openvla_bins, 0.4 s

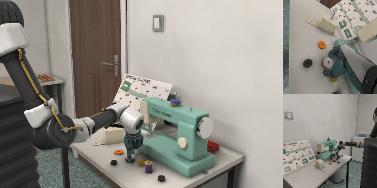R -48 259 1148, -1 97 25, 3 -25 97, 56, tips 15 11 125, 24 82 126, 6 82 125, -10 40 64, -22 40 57. Base. Camera 559, 1 -97 -24

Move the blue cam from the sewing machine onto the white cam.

128 122 126 128 128 128 147 128 129 128 128 128 128 128 128 128 128 127 130 128 128 129 128 128 128
